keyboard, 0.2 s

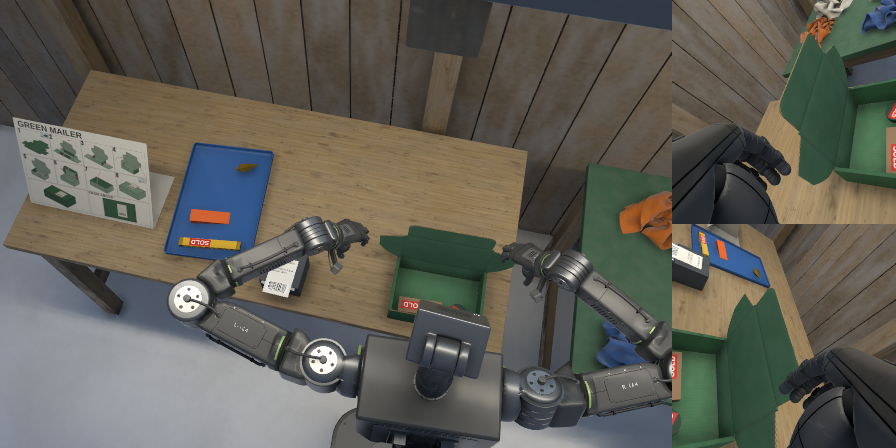R 396 1441 555, 0 100 0, -60 0 80, 62, tips 13 2 105, 17 76 106, 4 77 105, -11 77 102, -23 78 91. L 4 1441 617, 0 100 0, -81 0 -58, 48, tips 13 -9 104, 17 -70 105, 4 -69 105, -11 -70 102, -23 -71 92. Base. Camera 2594, -2 90 43, 100 2 0

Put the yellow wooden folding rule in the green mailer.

R> a1 w4 e1 L> a6 f1 w5 q1 x1 B 34 41 2.7
